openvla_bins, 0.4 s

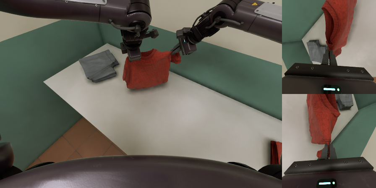R 181 -236 594, -36 12 93, -26 -97 2, 4. L -47 -188 528, -11 5 99, 25 97 -2, 3. Base. Head 0 54. Camera 637, 0 -58 -82

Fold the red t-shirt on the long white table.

135 160 133 127 128 128 14 136 161 133 127 129 128 2 128 128 128 128 128
